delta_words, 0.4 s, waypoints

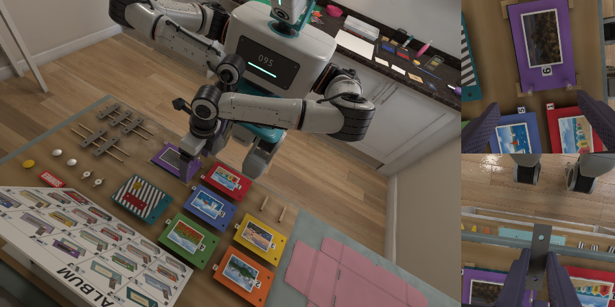R 77 581 512, 0 100 1, 88 0 -47, 23. L 24 594 383, -1 100 -1, 48 1 88, 108. Camera 684, 18 78 59, 97 -23 0

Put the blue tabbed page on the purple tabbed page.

R left 39 down 9 near 73 tipnear 1 tipright 1 close 23 L right 89 down 26 near 113 tipaway 1 tipright 1
